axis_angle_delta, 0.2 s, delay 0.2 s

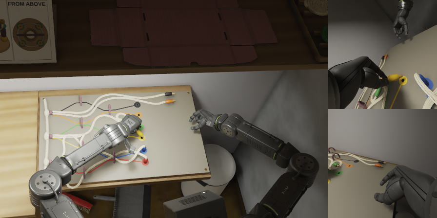R 590 -257 52, 8 57 -82, 99 -14 0, 13, tips 13 21 104, 13 57 105, 5 36 62, -8 34 56, -18 33 50. L 608 -24 60, 23 -22 -95, -59 74 -32, 0, tips 13 -32 106, 14 -46 106, 5 -37 56, -9 -35 49, -18 -34 45. Base. Camera -134 275 1385, 50 -27 -82, -28 -95 14

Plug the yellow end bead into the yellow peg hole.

right position: 0.0 0.0 0.0; gripper: 1.3; thumb: 0.0 0.0 0.0; index: 0.0 0.0 0.0; middle: 0.0 0.0 0.0; ring: 0.0 0.0 0.0; little: 0.0 0.0 0.0
left position: -0.4 -1.1 0.3; rotation: 0.56 -0.64 -0.52 19.7; thumb: 0.0 -1.2 -0.4; index: 0.1 1.1 -0.4; middle: 0.0 0.0 0.0; ring: 0.0 0.0 0.0; little: 0.0 0.0 0.1
base: 0.0 0.0 0.0
